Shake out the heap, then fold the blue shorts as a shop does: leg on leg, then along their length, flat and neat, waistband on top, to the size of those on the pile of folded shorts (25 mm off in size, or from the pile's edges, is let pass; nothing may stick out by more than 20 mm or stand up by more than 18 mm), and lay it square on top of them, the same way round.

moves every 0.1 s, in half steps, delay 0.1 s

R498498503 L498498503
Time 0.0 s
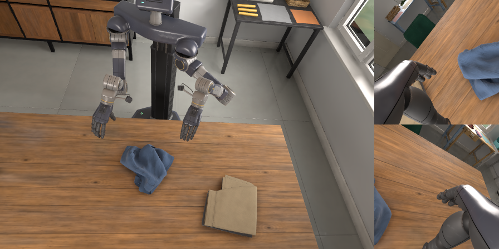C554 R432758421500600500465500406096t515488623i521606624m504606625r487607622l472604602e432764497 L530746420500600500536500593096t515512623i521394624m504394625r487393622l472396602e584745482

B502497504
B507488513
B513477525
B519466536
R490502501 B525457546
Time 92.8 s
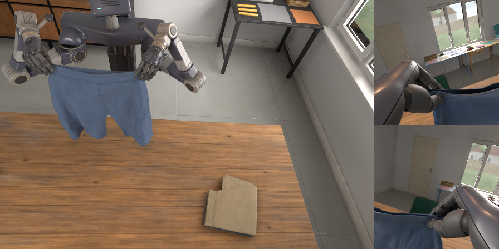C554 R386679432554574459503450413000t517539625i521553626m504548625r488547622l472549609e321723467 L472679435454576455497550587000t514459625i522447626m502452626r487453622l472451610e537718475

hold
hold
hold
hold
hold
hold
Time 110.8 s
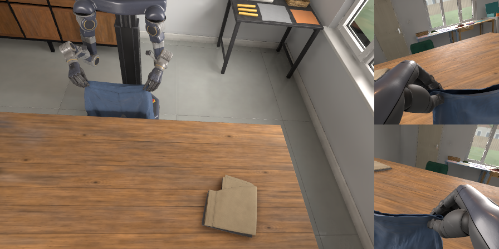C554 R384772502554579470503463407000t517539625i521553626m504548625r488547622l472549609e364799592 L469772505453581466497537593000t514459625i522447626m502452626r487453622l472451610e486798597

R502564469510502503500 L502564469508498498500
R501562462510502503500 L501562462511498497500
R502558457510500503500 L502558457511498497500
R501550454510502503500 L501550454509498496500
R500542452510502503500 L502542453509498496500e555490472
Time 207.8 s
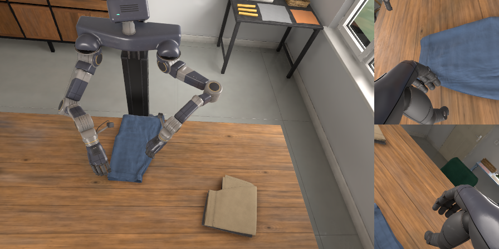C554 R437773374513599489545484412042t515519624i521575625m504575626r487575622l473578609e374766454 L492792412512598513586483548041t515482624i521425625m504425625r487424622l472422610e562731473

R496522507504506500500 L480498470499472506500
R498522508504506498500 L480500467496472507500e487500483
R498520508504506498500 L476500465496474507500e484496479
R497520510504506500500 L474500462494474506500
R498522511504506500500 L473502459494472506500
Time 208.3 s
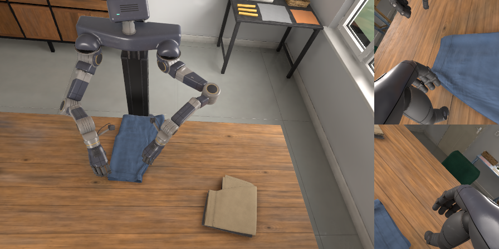C554 R437779376513599492540488409042t515519624i521575625m504575626r487575622l473578609e375769456 L487792403502599513572489569041t515482624i521425625m504425625r487424622l472422610e559731469

R498522511505506499500 L470504460497472505500
R497522510505506499500 L468506459497474505500
R497524510505506499500 L467506460494474506500
R499526509505506499500e499506506 L471508462494472506500e472498472
R499526509504504500500 L472510465494472506500e471498474
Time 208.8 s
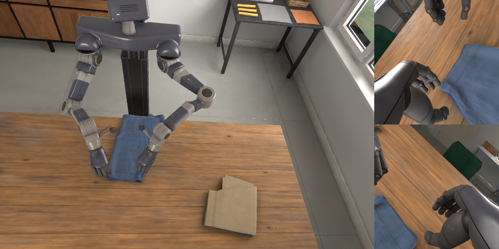C554 R436786378513599497535492407042t515519624i521575625m504575626r488575622l473578609e375772458 L478794391494599509552495585041t515482624i521425625m504425625r487424622l472422610e552732462

R499532509504504500500 L474510469494472506500e474500478
R499536509505506499500 L478512474494472506500
R501538510505506499500 L484514479495474504500
R502542508503504499500 L486520485497478505500
R500550507 L490534490498488503500
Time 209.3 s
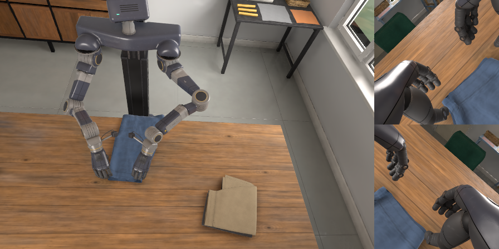C554 R436795380514599501530497405042t515519624i521575625m504575626r487575622l473578609e376775461 L471797382487599502528501596041t515482624i521425625m504425625r487424622l472422610e546732456

R500556507500502500500 L494546494
R500550504 L497546498
R501536503 L498536499e489516496
R501518503 L500518500
R501504503
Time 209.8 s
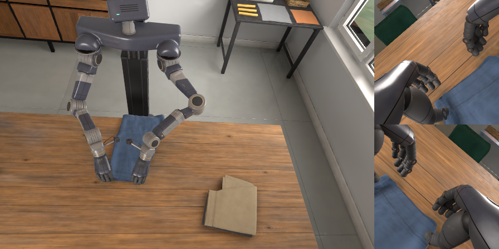C554 R437808381514599501529497404042t515519624i521575625m504575626r487575622l473578609e377781467 L470808380486599501523502597041t515482624i521425625m504425625r487424622l472422610e542739455

hold
hold
hold
R499502502 L499502502
R499506502 L499506502
R499510502 L499512502
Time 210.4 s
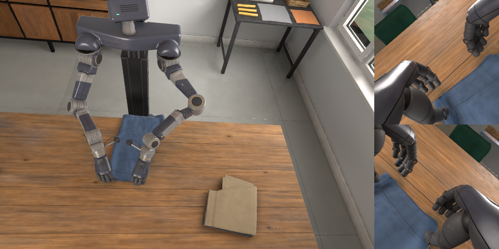C554 R437809381514599501529497404042t515519624i521575625m504575626r488575622l473578609e377781467 L470809380486599501523503597041t515482624i521425625m504425625r487424622l472422610e542739455

R500514500 L499514502
R500518500 L499516502
R500518500 L499518502
R500516500 L499518502
R500516500 L499516502
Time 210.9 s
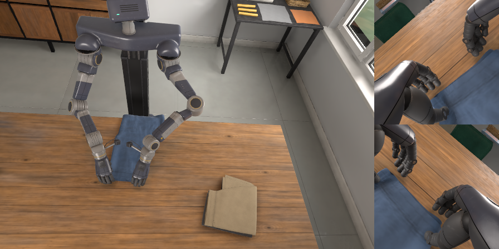C554 R437814381514599501529497404042t515519624i521575625m504575626r488575622l473578609e378782468 L470814380486599501523502597041t515482624i521425625m504425625r487424622l472422610e541742455

R499512502 L500512500
R499508502 L500508500
L499504502
hold
hold
R500502500
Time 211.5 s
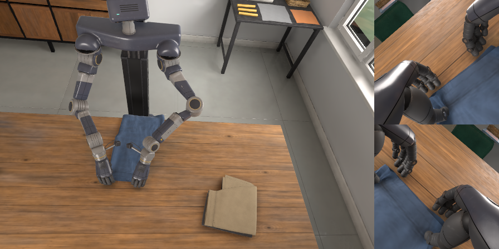C554 R437816381514599501529497404042t515519624i521575625m504575626r487575622l473578609e378783469 L470817379486599501523502597042t515482624i521425625m504425625r487424622l472422610e540744455

R500504500 L499504502
Lt500499501
R499504502t501500500 L499504502
R499506502 L499506502
Lt500499500
R501506503 L499508502
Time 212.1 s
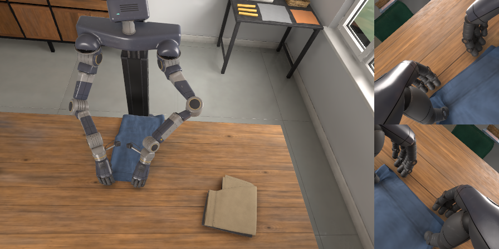C554 R437817381514599501529497404042t515518624i521575625m504575626r487575622l473578609e378782469 L469817379486599501523502597041t515482625i521425625m504425625r487424622l472422610e540744455

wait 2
R501508503
Lt501499500
hold
Rt501502500i500498500m500499500r500494500l500493500 L500506500t501497500i500501500m500501500r500506500l500506500
Rt501510499i500495499m500497499 Lt501491498i500504499m500503499
Rt501504500i500498500m500498500l500495500 Lt501496500i500502500m500501500
R500506500t501512498i500495499m500496499r500497500l500498500 Lt501489498i500505499m500503499r500503500l500502500
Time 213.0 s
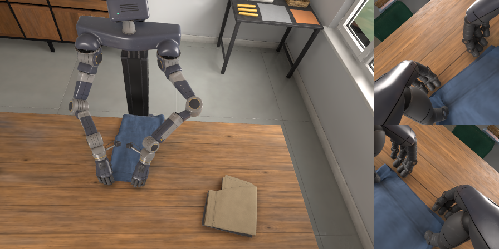C554 R437817381514599501529497404037t515521624i521572625m504573625r488570622l473572609e378782469 L469817379486599501523502597038t515480624i521427625m504427625r487429622l472427610e540744455

R500506500t500502500i500499500m500499500r500499500 L500506500t500499500i500499500m500500501r500501500
Rt501514497i500493499m500496499r500498500l500498500 Lt501487497i500506499m500504499r500502500l500502500
Rt502522494i499488498m500494499r500498500l500497500 Lt502477494i500511498m500506499
Rt501520495i499490498 Lt502473492i500513497m500507498
Rt501516495i500491498m500494499r500497500l500497500 L500506500t502473490i500514496m500508498r500503500l500503500
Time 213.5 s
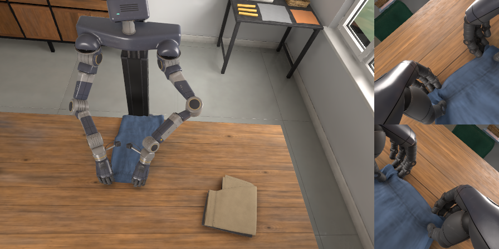C554 R437817381514599501529497404014t517536621i521563624m504568624r488568622l473569609e378783469 L469817380486599501523502597017t516466621i521435624m504431624r487432622l472430610e539744455

R499504502t500504499i500496499r500495500l500495500 Lt501487496i500509498m500507499r500505500l500505500
Rt499498501i500499500m500497500r500495500 L501502503t500497501i500504500m500504500r500505500
R501504503t499494503i500501501l500496500 L501504503t499503502i500502500r500504500l500504500
R501506503t498493503i500502501r500497500 L501506503t499505502i500502500m500502500r500504500l500504500
Rt498493503m500499500l500498500 Lt499506502i500501500r500504500l500504500
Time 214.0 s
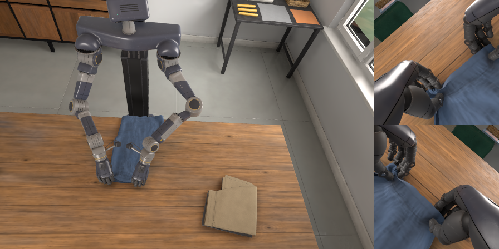C554 R437818380514599501529496404008t517540621i521561624m504565624r488562622l473564609e379783469 L469818379486599500523503597005t517457620i521438624m504435624r487437622l472435610e540745455

R498508503t499493503r500498500 L501508503t498508503i500500501
Rt499492503i500502501m500500501 Lt498508503i500499501m500501500
Lt498508503r500500499
Rt498490503i500503501m500501501r500503500l500503500 Lt498510503i500498500m500499500r500497500l500497500
Rt498489502i500503500m500502500r500506500l500506500 Lt498513504i500496501m500497501r500494500l500493500
Rt498488502i500503500r500507500l500507500 Lr500493500l501492500
R500508504t498487503i501503501m500502500 Lt498515504m500497501
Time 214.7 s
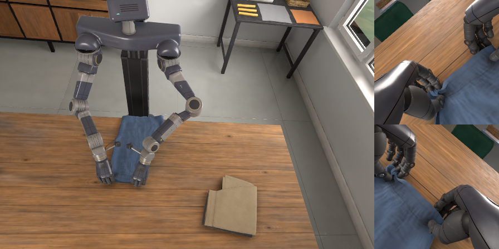C554 R437817380515599500529496404012t517538622i521564625m504565625r487563622l473565609e379783469 L469818379485599500523503597010t517461621i521436625m504435625r487437622l472436610e539745455

Rt498486503 Lt498516504
Rt498495502i501500500m500499500r500495500l500495500 Lt497516504i500502500m500501501r500502500l500502500
Rt499503500i500496499m500497500 L501508505t497516503m500502500r500502500
Rt500510498i499493498m500496499 Lt497516503
R498508503t500510497i499493498r500497499l500498500 Lt497516502
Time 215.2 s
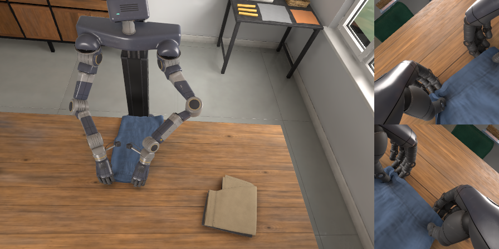C554 R437817380515599501529496404017t516534623i522566625m504566625r487564622l472565609e379783469 L469817379485599500523503597017t516467623i521435626m504434626r487434621l473432610e539745455

Rt501516494i499491497m501495498l500498500 L502510504t499502501i500503499m500502499r500507500l500507499
Rt501514494i500492497m501494498r500498500 Lt500491498i499507498m500504499
Rt500511496i500494499m500495499 Lt501482494i499511496m500506498
Rt500508497m500496499l500499500 Lt502478492i499511496m500506498l500502500
Rt501517493i499490497m500494498r500498500l500499500 L502506501t503474488i500514495m500507497r500502500l500501500
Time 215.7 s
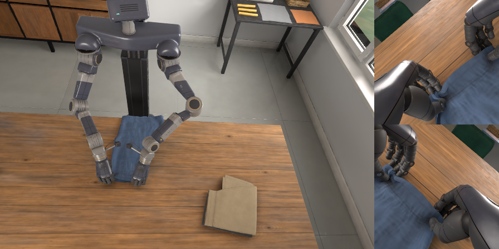C554 R437818381514599501529497404003t517543620i521560623m504562624r487561622l472562609e379783469 L469817380486599501523502597009t516464622i521441624m504438624r487441621l473439609e539745455

R499506502i499489496m500493498r500498500l500498500 Lt502478490
Rt503525487i499485494m500491497r500497500l500498500 Lt503472485i499517493m501508497l500501500
Ri500484494m501491497l500498500 L500506500t503473485i498519492m501508497r500502500l500502500
Rm501491497l500498500 Lt503475487i498519493r500503500l500503500
Rt502522489i500485495r500498499 L502506501t503478489i500518493m500506498
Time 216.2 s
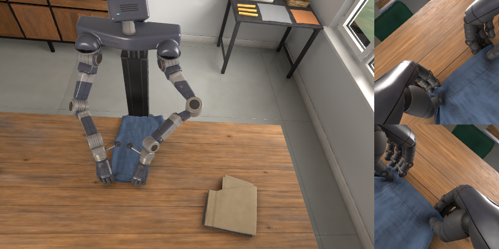C554 R437818381514599501529496404001t517544621i520560624m504560624r487558622l472560609e379783469 L469818379486599501523503597000t516456620i520441624m504443623r487443621l472441609e539745455

R501508503t501519490i499486495m500492497l500498500 L502508501t502481491i501516494r500503500l500503500
Rt500517493i499488496m500493498r500497500 Lt501485494i500514495m500505499
Rt501522489i499484494m500491497 Lt501482492i498515494
Rt502523488l500499500 Lm500505498r500502500l500501500
Rt503530482i498479491m501488495 Lt503472484i499522491m501509496l500501500
R499506502t503532481i498478491r500498499l500499500 Lt504469482i499524490m501510496
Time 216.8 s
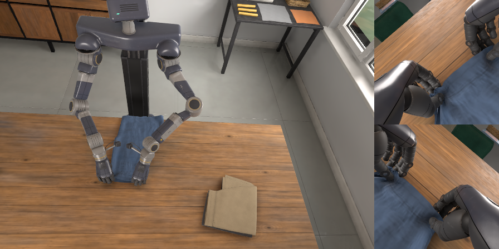C554 R437817380515599500529496404000t518544621i522559625m504559625r487556622l472557609e379783469 L469818379485599500523503597000t517456621i521441625m504444624r487446622l472445609e539745455

Rt504532480i499478490 Lt505469481
R497508501502500501500i503477490l500499500 Lt505468481i503525489l500501500
Rt504532480m501487495 Lt505467480m500510496r500502500l500502500
Rt502532480r500498500l500499500 Li501525488
R500506504m500488494 L501508503i499526488
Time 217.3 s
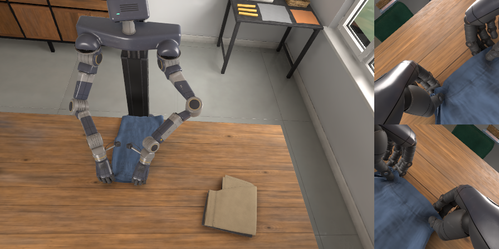C554 R437817380515599501529497404000t519545621i523560625m505558625r487555622l472556609e379783469 L469817379485599500523503597000t518456621i520442626m504445624r487448622l472446609e539745455

Ri497476489m500488494l500499500 Lt503467480m501509496r500502500l500501500
hold
R499508502 Li498527488
Rt502532480 Lt503466479m501509495l500501500
hold
Lr500501499
Li498528487m502509496l500501500
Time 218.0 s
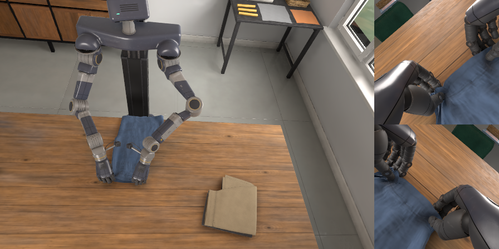C554 R437817380515599501529496404000t520546621i523560625m504558625r487554622l472555609e379783469 L469817379485599500523503597000t518455622i522442626m503448624r487450622l472448609e540745455

Lt503466479
hold
R501504503 L501506503i498528487m501509495r501501500
R499500502 L501502503t503465478
R500494500 L500496500
R500486500 L500488500m501510495r500501500
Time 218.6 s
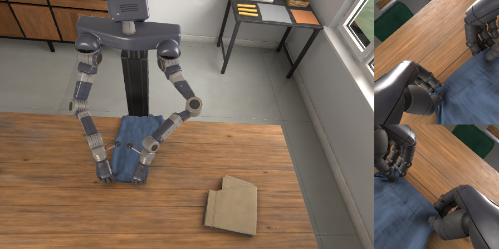C554 R437817380514599501529497404000t520546621i523560625m504558625r487554622l472555609e379783469 L469817379486599500523503597000t519455622i522442626m504448624r488451621l472449609e540745455

R499478497m500488494r501499500 L499480497
R500474496l500499500 L500476496
R501474491i496475489 L500474493
R500474488r500499500 L500474488
R501478487t501532480m501489495 L501478487
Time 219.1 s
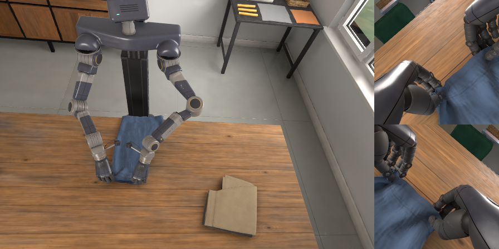C554 R437812379514599501529497404000t520546621i523560626m503556625r488553622l472554609e379781466 L469812378486599501523503597000t519455622i522442627m505448624r488452621l472449609e540742454

R501482487t501532480 L501484487
R500486488 L500486488
R499488490i495473488m501491495r500499500l500499500 L499488490
R499492495t501532479 L499492495
L501496498
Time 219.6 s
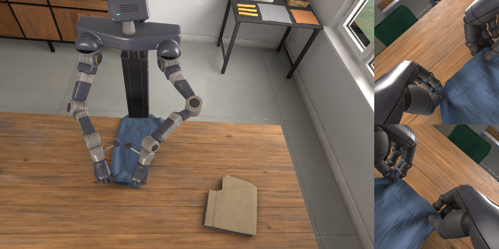C554 R437808375514599502529497404000t521547621i524561626m503553624r488552622l472554609e379777462 L469808374486599501523502597000t519455622i522442627m505448624r488452621l472449609e539740453

R500498500m502491496
hold
hold
hold
Rm500491495
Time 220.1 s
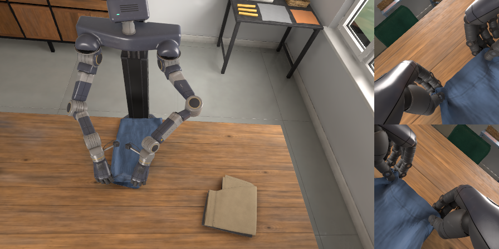C554 R437808375514599501529497404000t521547621i523561626m505553624r488551622l472553609e379777462 L470808373486599501523503597000t519455622i522442627m505448624r488452621l472449609e538740453

hold
R499502502503500502500 L499502502503498499500e491494492
R499504502508500502500 L499504502508498498500
R500506500514500504500 L500506500514500496500
R500510500518500506500 L498510499516500496500
R498514499519500507500 L499512497519500495500
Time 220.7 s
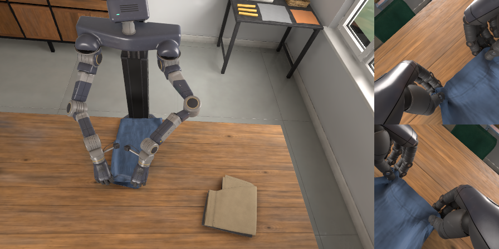C554 R437809375512599509529505404000t520547621i523561626m504553624r488551622l472553609e380775459 L470809373488599508523495597000t519455622i522442627m505448624r488452621l472449609e536739451

R497514501521500508500 L500514500522500494500
R499512502519500507500 L500512500521500496500
R500510500518500506500 L500510500518500497500
R500508500514500504500 L500508500514500496500
R499506502510500503500 L500506500509500496500
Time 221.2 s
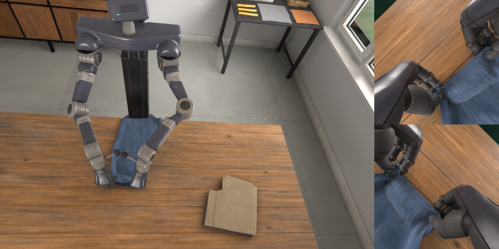C554 R437813375507596527528524407000t520548621i523561626m504552624r488551622l472553609e385768452 L470813373492596526522476595000t519455622i522442627m505448624r488452621l472449609e527740447

R498502503505500503500 L501502503505498499500
hold
hold
hold
Rt500528483i496476489m501494496r500502500l500501500 Lt501469482i497525489m499508496r500498500l500499501
Rt497508495i497489495m501504499r499509501l500507501 Lt499489494i498510495m499497499r499491501l498492501
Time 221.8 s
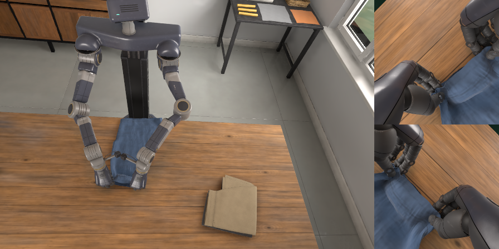C554 R437813375505595530528528408000t520548621i523561626m504552624r488551622l472553609e387766451 L470813373492595530521472594000t519455622i522442627m505448624r488452621l472449609e524741446

Rt494484502i496504498m500515501r500514500l500517500 Lt497513501i499493498m499486500r499479502l499483501
Rt493474503i493511499m500518501r500518500 Lt496522502i499487499m500483501r500483500l500480500
Rt496471504i497512500m500516501r500512499l501509499 Lt496526503i499487499m500481501r501490499l501486499
Rt498481502m500508501r500508500l501507499 Lt498517502i500491500m500490501r501493499l502492499
Rt500494500i500503500m500502500r500503500 Lt500505500i500498500m500497500
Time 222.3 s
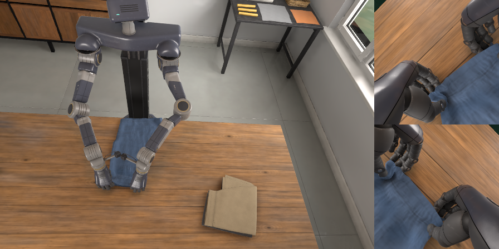C554 R437813375505595530528528408028t515527624i521569625m504570625r487569622l472569609e387766451 L470813373492595530521472594026t515473624i521431625m504432625r487433622l471430610e524741446

Rt501501500m500499500l500504500 Ll501498500
Ri500499500
Rm500499500 Lt500499500
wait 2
R501498491 L498496492
R502494480 L498492480
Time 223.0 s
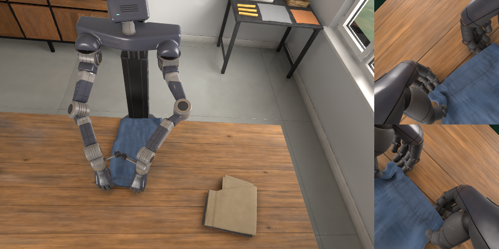C554 R437813375505595530528528408035t515522624i521572625m504572625r487572622l473574609e387766451 L470813373492595530521472594034t515478624i521429625m504428625r488428622l473426609e524741446

R502486473498500499500 L499484474497500501500
R503478471494502499500 L504476472493500500500
R501466475484502495500 L509464477485500503500e510484499
R498456480476502493500t500495500i500505500m500505500r500505500l500505500 L513456482476500505500t500505500i500495500m500495500r500495500l500495500e537480508
R496454491473504491500t500487500i500513500m500513500r500513500l500514500 L518452489472498505500t500513500i500487500m500487500r500487500l500486500
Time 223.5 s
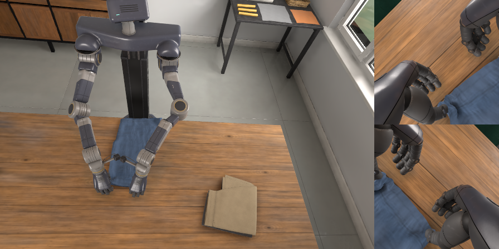C554 R438809367507597525528522406035t515522624i521572625m504571625r487572622l473574609e389762448 L470809366491597524521478595034t515478624i521429625m504428625r488428622l473426609e521739445

R498456499472504493500t500479500i500521500m500520500r500519500l500519498e467524520 L521456496472498505500t500521500i500479500m500480500r500481500l500481498
R498462503471502495500t500474500i500525500m500524500r500522500l500521495e468526523 L522460499472498505500t500526500i500475500m500476500r500478501l500479495
R499464506472502496500t500477499i500520500m500523500r500520500l500517493 L522464501472496505500t500523499i500480499m500477500r500476499l500484494
R498466508472504496500l500512495 L524466507473496503500t500515498l499488494
R497466510472504496500i500506499r500509499 L526468511471496502500i500494499
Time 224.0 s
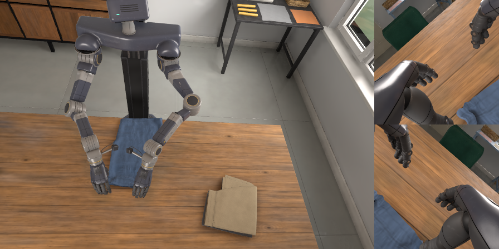C554 R437798365513599498526495403091t515494625i521600626m504598626r487597622l472599605e381769454 L476797363487599498520505598089t515506624i521401626m504401626r488402623l472402605e537734450

R494470510472504496500r500505499 L529470514471496502500i500496499
R493472512472504496500m500501500 L528472519473496503500
R493474512472504496500t500499500 L529474521473496503500e545524542
R492476514473504494500 L533476523473498503500e542538547
R492480514473502494500l499502499 L532480525473498503500e537550551
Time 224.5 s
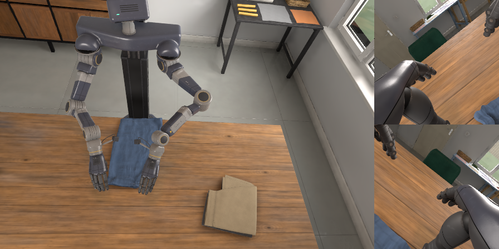C554 R436789366516594472521469407096t515488623i521606624m504606625r487606621l473603603e377778464 L483789365485595471516531594096t515512623i521394624m504394625r488393621l472398604e550736460

R492484514477502496500 L529484526476498502500
R491488511483502497500 L522488522481498501500
R494492510488502497500 L516492516488498500500
L508496509495498501500
R498498503497500501500 L502498504
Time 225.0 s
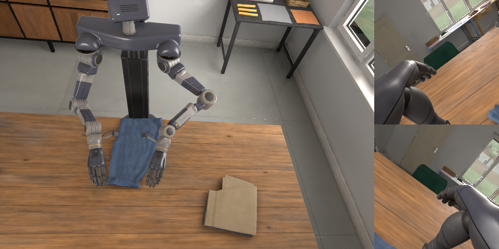C554 R434785369519587454517451415096t515488623i521606624m504606625r487606621l472605602e377785473 L491785370484587453513549586096t515512623i521394624m504394625r488393621l472398604e558749473

hold
R499500502
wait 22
Ll500498499
hold
hold
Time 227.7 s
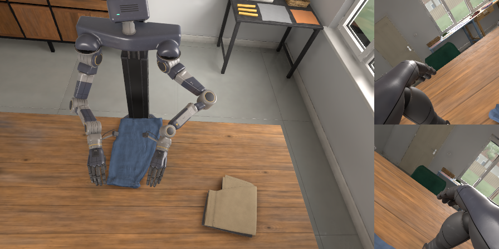C554 R434785369519586453518450415096t515488623i521606624m504606625r487606621l472605602e377785473 L491785371484586452512550586096t515512623i521394624m504394625r488393621l472397603e558750474

hold
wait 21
B499500500
B493501500
B484503500
L500496507498500499500 B474505500
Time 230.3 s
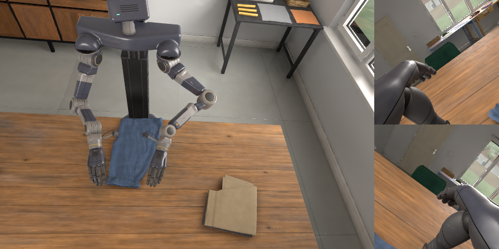C554 R434785369519586453518450415096t515488623i521606624m504606625r487606621l472605602e377785475 L491785371484586452512550586096t515512623i521394624m504394625r488393621l472396602e558750475

B465506500
B457507500
B450509500
B444510500
L499498502 B439510500
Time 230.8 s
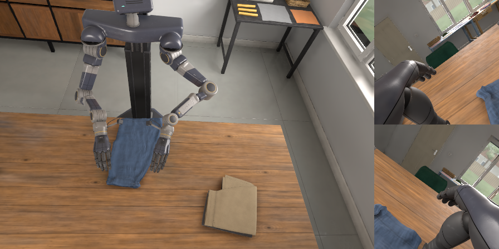C554 R437785390519586453518450415096t515488623i521606624m504606625r487606621l472605602e380786495 L494785392484586452513550586096t515512623i521394624m504394625r488393621l472396602e561750496

B436511500
B434512500
B434512499
B435511499
B438511500
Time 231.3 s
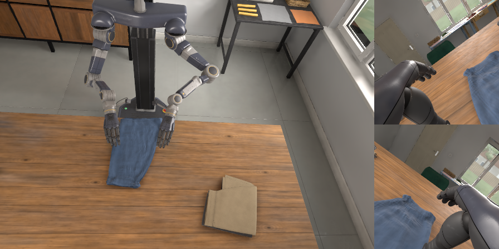C554 R442785426519586453518450415096t515488623i521606624m504606625r487606621l472605602e385786531 L499785428484586452513550586096t515512623i521394624m504394625r488393621l472396602e566750531

B442510500
B448509500
B454508500
B462506500
B471505500
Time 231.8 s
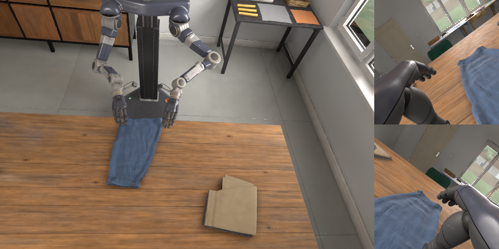C554 R446785457518586453517450415096t515488623i521606624m504606625r487606621l472605602e389785561 L503785459484586452513550585096t515512623i521394624m504394625r488393621l472396602e570750562

B481503500
B490502500
hold
hold
hold
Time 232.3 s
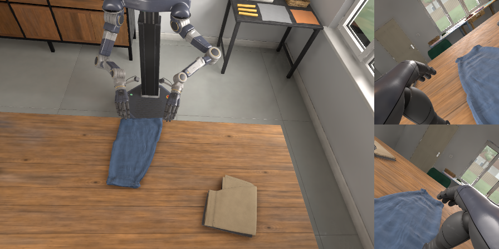C554 R447785466519586453517450415096t515488623i521606624m504606625r487606621l472605602e390785571 L505785468484586452513550586096t515512623i521394624m504394625r488393621l472396602e571750571

hold
hold
hold
hold
hold
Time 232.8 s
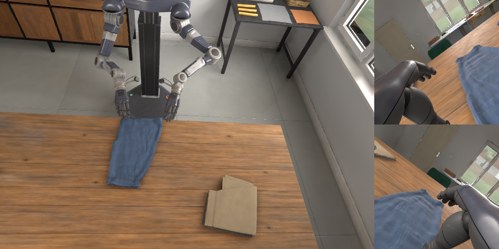C554 R447785466519586453517450415096t515488623i521606624m504606625r487606621l472605602e390786571 L504785468484586452513550586096t515512623i521394624m504394625r488393621l472396602e572750571

hold
hold
hold
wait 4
Re514506504
Re532514509
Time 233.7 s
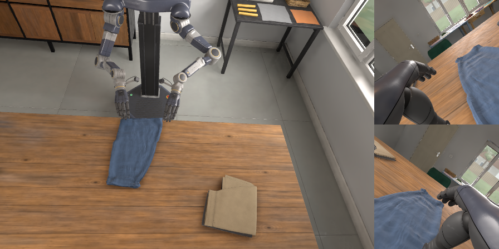C554 R447785466519586453517450415096t515488623i521606624m504606625r487606621l472605602e390785571 L504785468484586452513550586096t515512623i521394624m504394625r488393621l472396602e572750571

Re540518511
Re541516512
Re540512511
Re538510510
Re539510509
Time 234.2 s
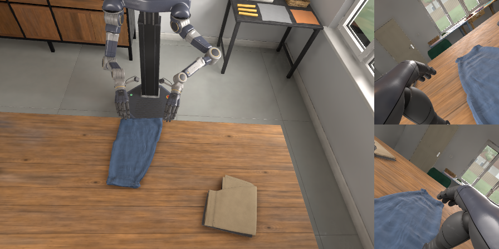C554 R447785466519586453518450415096t515488623i521606624m504606625r487606621l472605602e400790574 L505785468484586452513550586096t515512623i521394624m504394625r488393621l472396602e572750571

Re539508509
Re537506508
R500500504e532504509 L497498505
R496502514496500500500e517508519 L489502515496500500500
R493504524491500499500 L480506523491500499500
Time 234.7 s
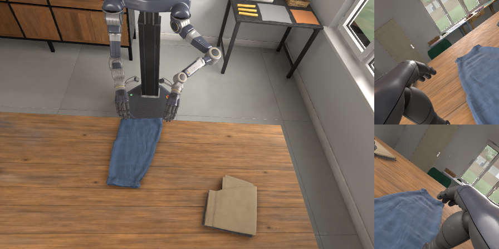C554 R448785467519586453518450415096t515488623i521606624m504606625r487606621l472605602e410792577 L504785468484586452513550585096t515512623i521394624m504394625r488393621l472396602e572750571

R492510537488502500500 L470510536489500498500
R493514544486502501500 L463516544487498499500
R494522547484500500500 L461522547482498499500
R492528546482500499500 L462528545480498498500e458588557
R492532542480502498500 L465532540480498498500e452582560
